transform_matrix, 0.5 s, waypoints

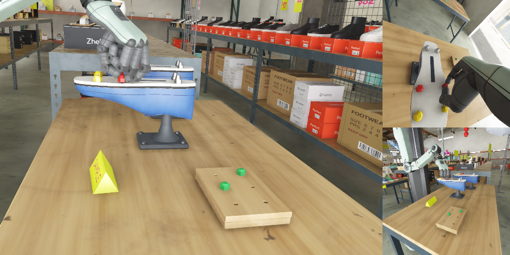R 211 388 162, -12 -8 -99, 82 55 -14, 2, tips 23 41 129, 24 71 131, 8 53 77, -13 50 70. Base. Camera 932 64 297, -77 56 -29, 57 82 6
matrix: -0.557 0.822 -0.115 0.211 0.830 0.552 -0.076 0.388 0.001 -0.138 -0.990 0.162; gripper: 0.002; thumb: 0.023 0.041 0.129; index: 0.024 0.071 0.131; middle: 0.008 0.053 0.077; ring: -0.013 0.050 0.070
base: 0.000 0.000 0.000

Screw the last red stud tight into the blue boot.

matrix: -0.133 0.981 -0.140 0.208 0.991 0.131 -0.020 0.387 -0.001 -0.142 -0.990 0.161; gripper: 0.000; thumb: 0.023 0.051 0.124; index: 0.026 0.059 0.125; middle: 0.008 0.053 0.076; ring: -0.013 0.052 0.068
